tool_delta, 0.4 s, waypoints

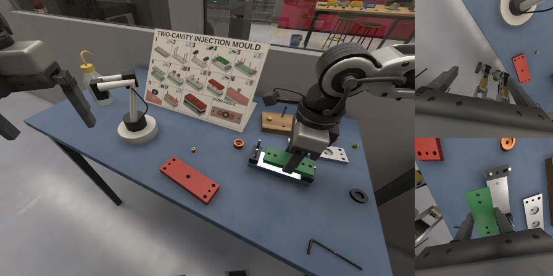R 193 306 231, 0 100 0, 40 0 92, 45. L -270 183 212, 0 100 0, 97 0 26, 110. Base. Camera 1254, 0 71 70, 100 0 0

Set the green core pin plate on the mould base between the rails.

R501515501500500500490 L500500500 B500500500
